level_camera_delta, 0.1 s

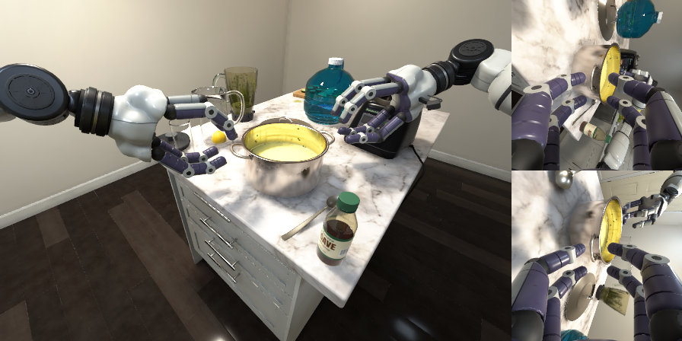R 274 263 610, -87 48 -8, -48 -87 -5, 47, tips 29 -37 235, 29 36 234, -29 36 234, -29 -36 234. L -95 265 493, 77 47 42, 41 -88 22, 47, tips 29 36 234, 29 -37 234, -29 -37 235, -29 37 235. Camera 416, 0 58 81, 100 0 0

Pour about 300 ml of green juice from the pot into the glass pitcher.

R498501500500500500501t500500500i500500500m500500500r500500500 L501501501500501500501i500500500m500500500r500500500
